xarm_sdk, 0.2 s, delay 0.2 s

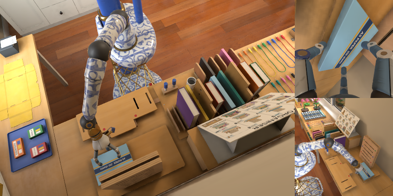R 659 -335 58, 54 0 -84, 84 0 54, 98, tips 0 -57 147, 50 29 147, -50 29 147. Base. Camera 929 -125 1129, -42 9 -90, 39 92 -9
arm.set_servo_cartesian([659.1, -334.8, 58.0, 147.4, -0.1, 90.0])
arm.set_gripper_position(589)
arm.move_thumb(0.0, -56.6, 147.0)
arm.move_index(49.7, 28.7, 146.9)
arm.move_middle(-50.1, 28.7, 146.8)
base.move(0.0, 0.0, 0.0)

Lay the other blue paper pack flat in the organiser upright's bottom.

arm.set_servo_cartesian([647.1, -330.8, 78.6, 147.4, -0.1, 90.1])
arm.set_gripper_position(532)
arm.move_thumb(0.0, -51.5, 146.9)
arm.move_index(42.7, 24.7, 146.9)
arm.move_middle(-43.1, 24.7, 146.8)
base.move(-0.1, 0.1, 0.0)
